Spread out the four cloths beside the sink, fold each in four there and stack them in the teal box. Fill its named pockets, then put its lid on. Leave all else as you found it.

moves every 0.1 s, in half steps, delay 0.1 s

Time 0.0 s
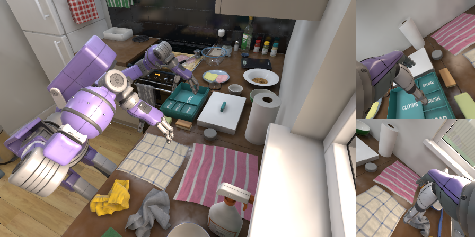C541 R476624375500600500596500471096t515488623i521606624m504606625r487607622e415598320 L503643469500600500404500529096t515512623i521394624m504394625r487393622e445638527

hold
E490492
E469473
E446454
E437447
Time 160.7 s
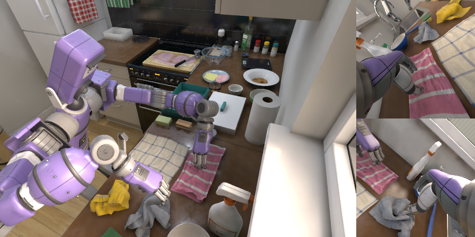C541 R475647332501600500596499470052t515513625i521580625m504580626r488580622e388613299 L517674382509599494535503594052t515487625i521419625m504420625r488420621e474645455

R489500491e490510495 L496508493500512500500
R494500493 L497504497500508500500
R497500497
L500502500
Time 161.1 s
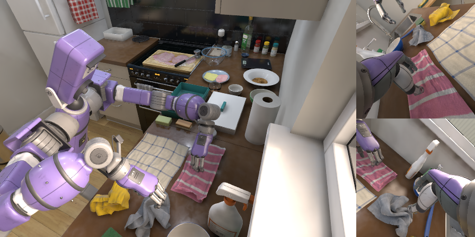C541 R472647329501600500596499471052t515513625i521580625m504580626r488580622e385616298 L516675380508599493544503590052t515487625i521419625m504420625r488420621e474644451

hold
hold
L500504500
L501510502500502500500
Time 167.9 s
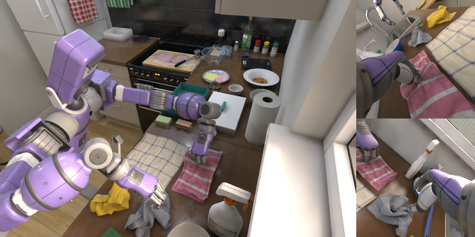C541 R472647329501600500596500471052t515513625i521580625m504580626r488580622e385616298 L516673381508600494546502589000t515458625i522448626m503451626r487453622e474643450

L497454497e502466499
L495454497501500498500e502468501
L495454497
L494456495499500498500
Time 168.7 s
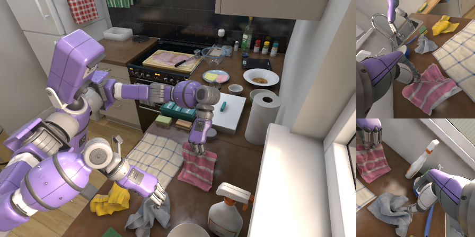C541 R472647329501600500596500471052t515513625i521580625m504580626r488580622e385616298 L514654379512599494546500589000t515458625i522448626m503451626r487453622e474633449

L487468477499500498500
L488470474499498498500
L489476476498498499500
L490480480
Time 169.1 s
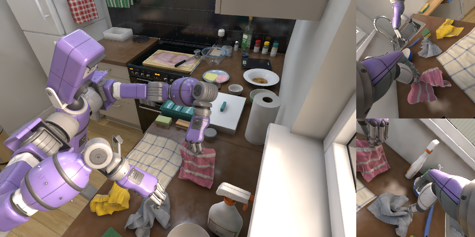C541 R472647329501600500596500471052t515513625i521580625m504580626r488580622e385616298 L512647374513599494545500589000t515458625i522448626m503451626r487453622e473628445

L491486484499500498500
L495492489
L498496494
hold
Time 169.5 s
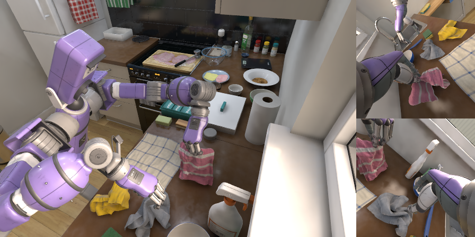C541 R472647329501600500596500471052t515513625i521580625m504580626r488580622e385616298 L510645371514599493545500589000t515458625i522448626m503451626r487453622e472626443

hold
hold
hold
hold
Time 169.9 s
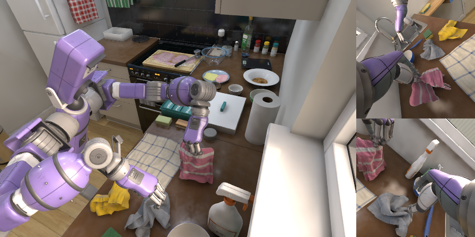C541 R472647329501600500596500471052t515513625i521580625m504580626r488580622e385616298 L510645371514599493545500589000t515458625i522448626m503451626r487453622e472626442

hold
hold
hold
hold
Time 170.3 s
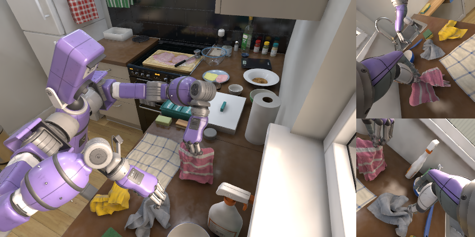C541 R472647329501600500596500471052t515513625i521580625m504580626r488580622e385616298 L510645371514599493545500589000t515458625i522448626m503451626r487453622e472626442

hold
hold
hold
hold
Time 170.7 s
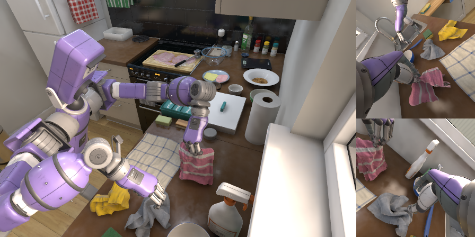C541 R472647329501600500596500471052t515513625i521580625m504580626r488580622e385616298 L510645371514599493545500589000t515458625i522448626m503451626r487453622e472626442

hold
hold
hold
hold
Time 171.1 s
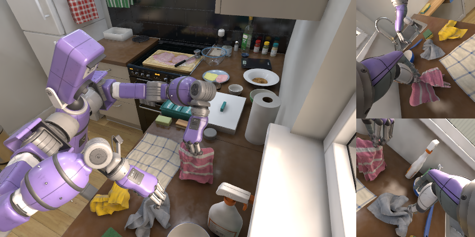C541 R472647329501600500596500471052t515513625i521580625m504580626r488580622e385616298 L510645371514599493545500589000t515458625i522448626m503451626r487453622e472626442

hold
hold
hold
L501504502
L504510505
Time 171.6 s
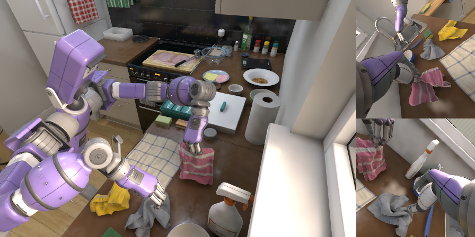C541 R472647329501600500596500471052t515513625i521580625m504580626r488580622e385616298 L510645371514599493545500589000t515458625i522448626m503451626r487453622e472626442

L507516510
L510522514501500502500
L511526517
L513528521501500504500
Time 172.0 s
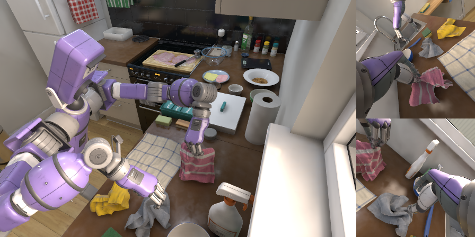C541 R472647329501600500596500471052t515513625i521580625m504580626r488580622e385616298 L512650374513599493545500589000t515458625i522448626m503451626r487453622e473629445

L513524523499500504500
L514524525497500503500
L512524528497500503500
L512524528495500504500
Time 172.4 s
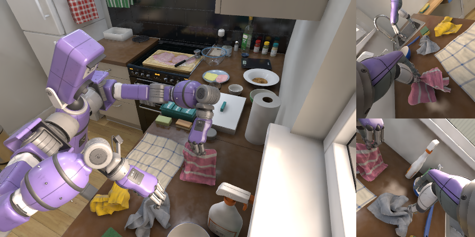C541 R472647329501600500596500471052t515513625i521580625m504580626r488580622e385616298 L515655380510599492545503589000t515458625i522448626m503451626r487453622e474633449

L512522528495500504500
L515522529495500504500
L514524527495500504500
L514526525495500504500
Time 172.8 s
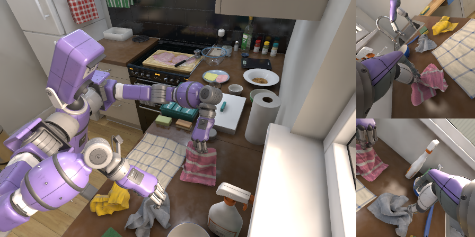C541 R472647329501600500596500471052t515513625i521580625m504580626r488580622e385616298 L518659385508599488545507589000t515458625i522448626m503451626r487453622e475637453

L512526526495500504500
L512526526
L514526525496500501500
L513526523494500502500
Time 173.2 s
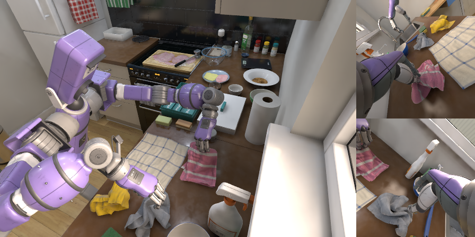C541 R472647329501600500596500471052t515513625i521580625m504580626r488580622e385616298 L520665390506599485545511589000t515458625i522448626m503451626r487453622e475641457

L514528525495500504500
L514526525495500504500e499508517
L512526526494500502500
L512526526494500502500
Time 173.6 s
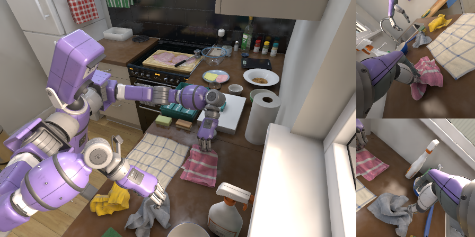C541 R472647329501600500596500471052t515513625i521580625m504580626r488580622e385616298 L523670395504598481545516588000t515458625i522448626m503451626r487453622e475644460

L511526524495500504500
L511526524495500504500
L511526524495500504500
L511524522494500502500
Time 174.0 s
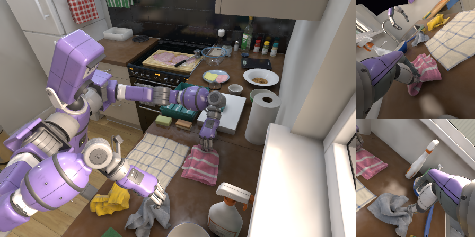C541 R472647329501600500596500471052t515513625i521580625m504580626r488580622e385616298 L525676401502597477544520587000t515458625i522448626m503451626r487453622e475646462

L508520519496500501500
L507518515496500501500
L505512511
L504508507499500502500
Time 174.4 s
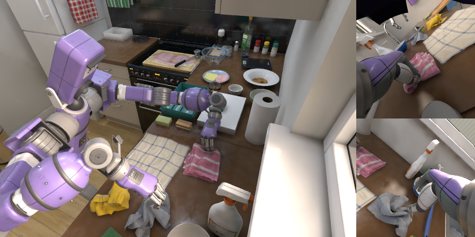C541 R472647329501600500596500471052t515513625i521580625m504580626r488580622e385616298 L527680404501596473544524587000t515458625i522448626m503451626r487453622e475648463

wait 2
L500500500
hold
Lt505460478i497524488m502513492
Lt503474487i498513493m501504496r499492501
Lt501503498i499492500m500484501r499480501
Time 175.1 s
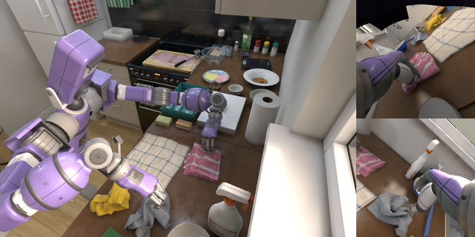C541 R472647329501600500596500471052t515513625i521580625m504580626r488580622e385616298 L528681405500596473544524587000t515458625i522448626m503451626r487453622e475648463

Lt500523500i500477500m500475500r500472500
Lt501529500i500479500m501477500r500478500
Lt500525500i500481499m501485498r501488499
Lt500510499i500493499m501493499r501495499
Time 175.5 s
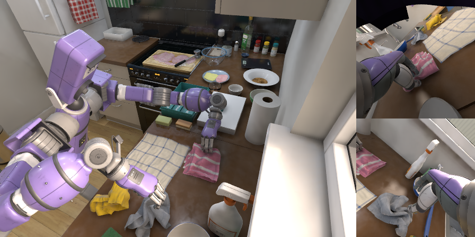C541 R472647329501600500596500471052t515513625i521580625m504580626r488580622e385616298 L528681405500596473544524587030t515474625i521429626m503429626r487427622e475648463

Lt500502500m500497500
hold
hold
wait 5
L500496500501500498500
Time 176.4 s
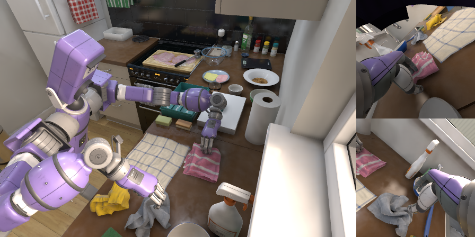C541 R472647329501600500596500471052t515513625i521580625m504580626r488580622e385616298 L528681405500596473544524587047t515484624i521422625m504422625r488422621e475648463

L500490500505500496500
L500484500507500496500
L498478499509500495500
L497476497513500494500
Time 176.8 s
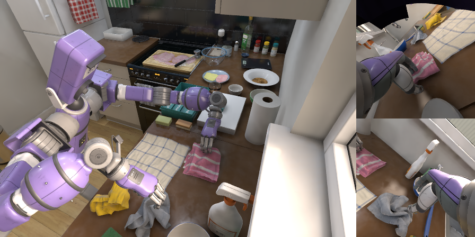C541 R472647329501600500596500471052t515513625i521580625m504580626r488580622e385616298 L528679405502597476544521587047t515484624i521422625m504422625r488422621e475647463

L499476496513500494500
L497476490511500497500
L494478487511500497500
L489482483511500497500
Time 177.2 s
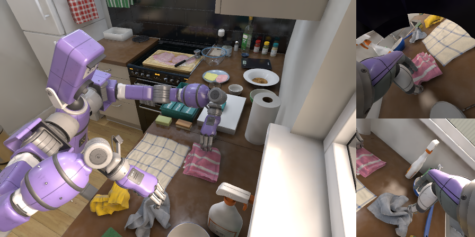C541 R472647329501600500596500471052t515513625i521580625m504580626r488580622e385616298 L527674404506599485545511589047t515484624i521422625m504422625r488422621e475643463

L488482481510500499500
L488486481506500500500
L490490482504500501500
L494494487504500499500
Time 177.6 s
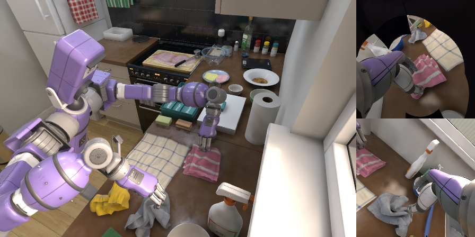C541 R472647329501600500596500471052t515513625i521580625m504580626r488580622e385616298 L525670400507599492545504589047t515484624i521422625m504422625r488422621e475641460

L495496491
hold
L499500498501500502500
hold
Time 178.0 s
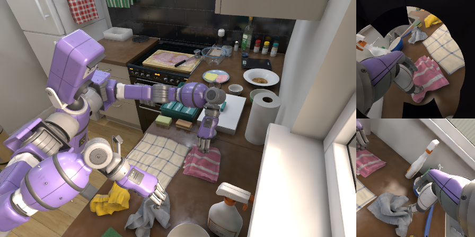C541 R472647329501600500596500471052t515513625i521580625m504580626r488580622e385616298 L524669399507600494545502589047t515484624i521422625m504422625r488422621e475640459

hold
R506502507t500503500i500497500m500497500r500497500 L501498502
R515504516t500505500i500495500m500495500r500495500 L501496502
R524506526t500505500i500495500m500495500r500495500 L501496504
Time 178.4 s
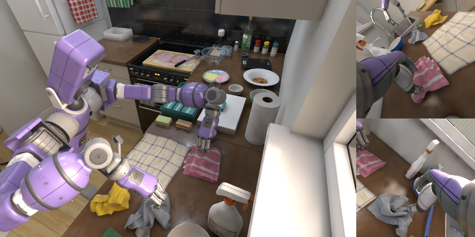C541 R473647330501600500596500471051t515514625i521579625m504580626r488580622e386616298 L524669398506600494545502589047t515484624i521422625m504422625r488422621e475640458

R533508532t500505500i500496500m500495500r500496500 L502494506
R539512540t500505499m500498500 L501492510500498500500
R545516545500502500500t501513497i499493499m500496499 L503490516498496501500
R545518545499504498500t500502500i500499500m500499500 L504492520498496501500
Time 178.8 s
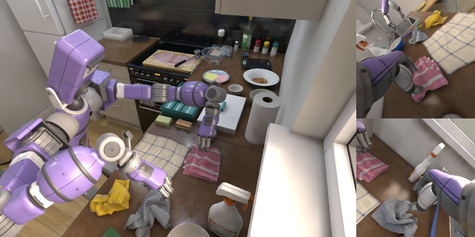C541 R479649336500600500596500471039t515520625i521574625m504574626r488574622e394614301 L524668400507600494544502590047t515484624i521422625m504422625r488422621e475639459

R544520543t499497500e550486527 L504490522500494500500
R542522542499502498500t499494501m500501500e548490527 L505490524500494500500
R540522542 L504488526498494501500
R540526544500502500500 L505490530498492501500
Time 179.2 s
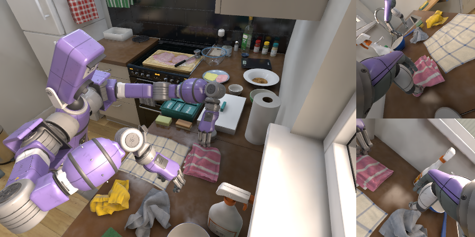C541 R489653346501600500595499469036t515521624i521572625m504573625r488574622e406612307 L525666404507600494541503591047t515484624i521422625m504422625r488422621e475640464

R541526540 L505488532498492501500
R539526539499502498500 L505488532499492502500e498494530
R539528539 L505488532498492501500
R539530540499502498500 L505488536498490501500
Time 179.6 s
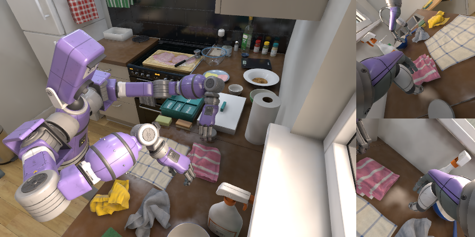C541 R498659355501600499594499467037t515521624i521573625m504573625r488574622e416613314 L526663411506600493535505593047t515484624i521422625m504422625r488422621e475640470

R537532539499504498500 L503488539498490501500
R536534537 L503488545498488501500
R536536535500502500500 L503488551498486501500
R533540534500502500500 L503488553498484501500
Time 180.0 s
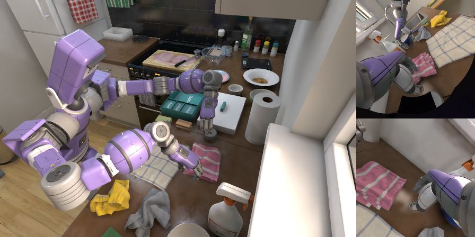C541 R506666363502600499594498465037t515521624i521573625m504573625r488574622e425615321 L527660419507599492528506596047t515484624i521422625m504422625r488422621e474640478

R528538531499502498500 L503488553496484501500
R524534526499502498500 L502488548496486501500
R521528521500502500500 L500490542498488501500
R515520514 L501494531501492502500
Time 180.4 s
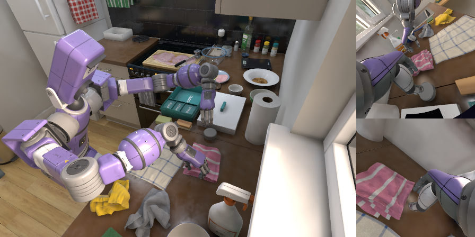C541 R512674370502600499593498464037t515521624i521573625m504573625r488574622e432619328 L527658430508599490516509598047t515484624i521422625m504422625r488422621e472642488

R509514508 L501498518501494502500
R504508505 L500498508
hold
hold
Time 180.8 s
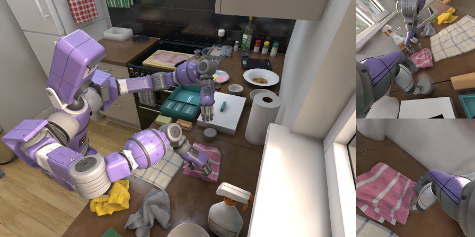C541 R515677372501600499593498463037t515521624i521573625m504573625r488574622e435621331 L528657435507599490511509599047t515484624i521422625m504422625r488422621e471642491

hold
R501502498500502500500
R501506498
R502512499500502500500
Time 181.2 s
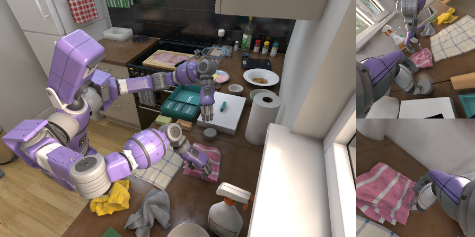C541 R515677372502600499593498463037t515521624i521573625m504573625r488574622e435621331 L528657435507599491511509599047t515484624i521422625m504422625r488422621e471642491

R504516499
R506518498500502500500
R504520499500504500500
R504518499
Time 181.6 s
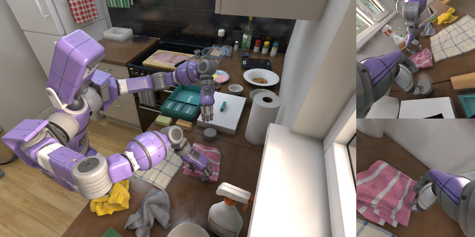C541 R516681372502600499592498461037t515521624i521573625m504573625r488574622e435623332 L528657435507599491511509599047t515484624i521422625m504422625r488422621e471642491

R504514499
R504510499
R502508499500502500500
hold
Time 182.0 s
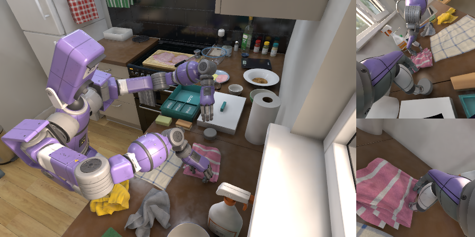C541 R516683372502600499592498460037t515521624i521573625m504573625r488574622e436625332 L528657435507599491512509599047t515484624i521422625m504422625r488422621e471642491

hold
Rt500503500i500498500m500498500r500497500
Rt500505500i500495500m500496500r500494500
Rm500496500
Rt500504500i500495500m500496500r500494500
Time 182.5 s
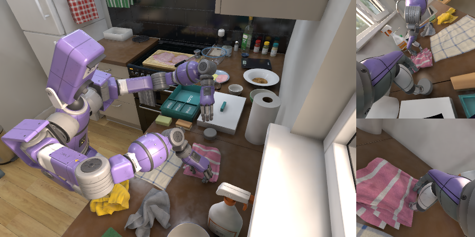C541 R516684372501600499591498460034t515522624i521571625m504571625r488571622e436625332 L527657435507599491512509599047t515484624i521422625m504422625r488422621e471642491

Rt500504500i500495500m500495500r500494500
Ri500495500r500494500
Rt500504500i500495500m500495500r500494500
Rt500504500i500495500m500495500r500494500
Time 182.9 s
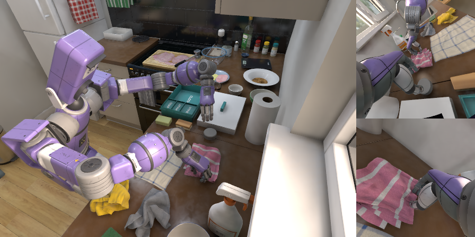C541 R516684372501600499591498460024t515526624i521564625m504566625r488564622e436625332 L527657435507599491512509599047t515484624i521422625m504422625r488422621e471642491

Rt500504500i500495500m500495500r500494500
Rt500504500i500495500m500495500r500494500
Rt500505500i500495500m500495500r500494500
Rt500505500i500495500m500495500r500494500
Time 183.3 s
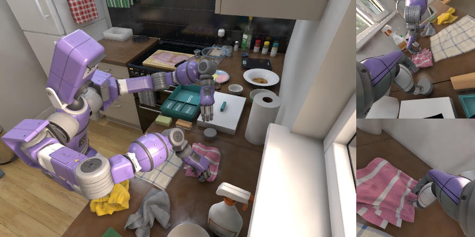C541 R516684372502600499591498460014t515530624i521559625m504560625r488556622e436625332 L527657435507599491512509599047t515484624i521422625m504422625r488422621e471642491

Rt500505500i500494500m500495500r500494499
Rt500505500i500494500m500495500r500494499
Rt500506500i500493499m500495500
Rt501507500i500493498m500495500r500498500
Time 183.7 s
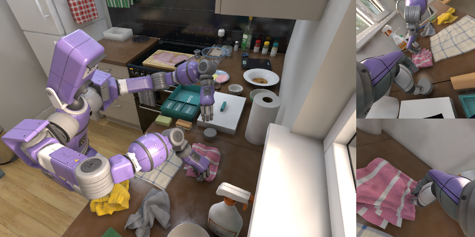C541 R516683372502600499591498460005t514534625i522554626m504554625r488549621e436625332 L527657435507599491512509599047t515484624i521422625m504422625r488422621e471642491

Rm500494500
Rt501511497i499493498m500497499 L500500500
Rt503526490i497485494m501493496
Rt505539480i496477488m501489493
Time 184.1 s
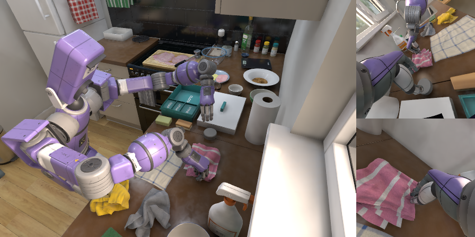C541 R516683372502600499591498460000t514536626i522551626m504550627r488547621e436625332 L527657435507599491512509599047t515484624i521422625m504422625r488422621e471642491

Rt507543476i498474486m501487492
Rm501487493
Rt507541477
hold
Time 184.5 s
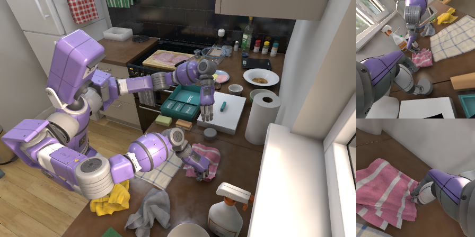C541 R516683372502600499591498460000t514538625i521550626m503550626r488547621e436625332 L527657435507599491512509599047t515484624i521422625m504422625r488422621e471642491

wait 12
R500500500
R500496500
R501490502
R501482504
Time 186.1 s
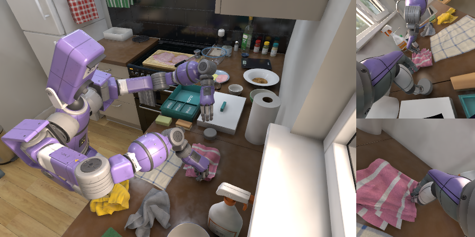C541 R516683372502600499591498460000t514539625i521550626m503550626r488547621e436624332 L527657435507599491512509599047t515484624i521422625m504422625r488422621e471642491

R501478504
R501476504
R501476504
R502478506
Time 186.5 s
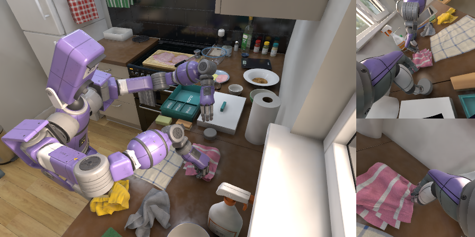C541 R517678373502600499591498460000t513539625i521550626m503550626r488547621e436622333 L527657435507599491512509599047t515484624i521422625m504422625r488422621e471642491

R504480507502500501500
R505480509
R502484508501500502500
R502486506
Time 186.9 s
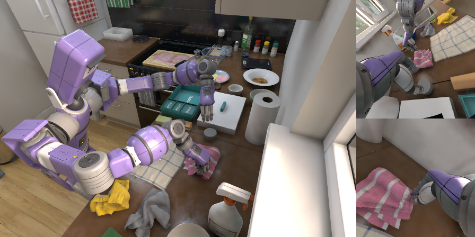C541 R517674374501600500591499460000t513539625i521550626m503550626r488547621e436621334 L527657435507599491512509599047t515484624i521422625m504422625r488422621e471642491

R504490505
R503494503e502492506
R501496502e499490502
hold
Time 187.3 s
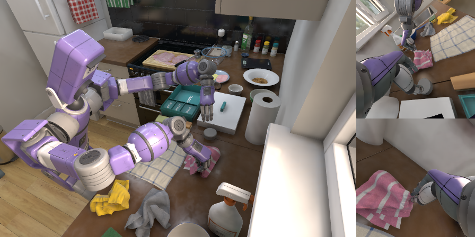C541 R518672375500600500591500460000t513539625i521550626m503550626r488547621e437619336 L527657435507599491512509599047t515484624i521422625m504422625r488422621e471642491

hold
hold
hold
R501500502
R502500506
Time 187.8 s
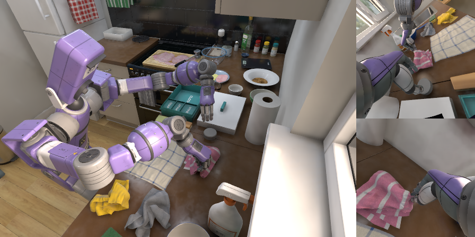C541 R518672375500600500591500460000t513539625i521550626m503550626r488547621e437618336 L527657435507599491512509599047t515484624i521422625m504422625r488422621e471642491

R505500511
R507500515
R507498517
R507498517
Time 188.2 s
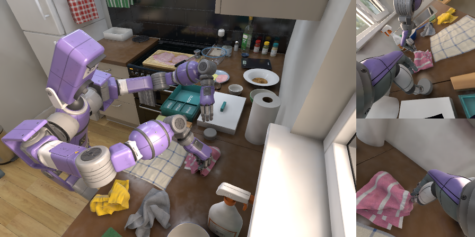C541 R519672378500600500591500460000t513539625i521550626m503550626r488547621e438618339 L527657435507599491512509599047t515484624i521422625m504422625r488422621e471642491

R507498517
R507500517
R507500515
R506500513
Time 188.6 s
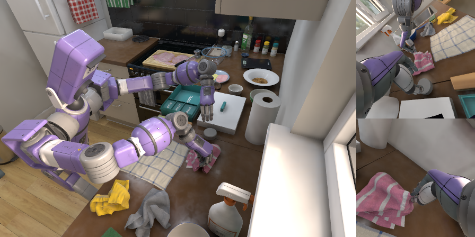C541 R520671381500600500591500460000t513539625i521550626m503550626r488547621e440618341 L527657435507599491512509599047t515484624i521422625m504422625r488422621e471642491

R505498509
R502498506
hold
hold
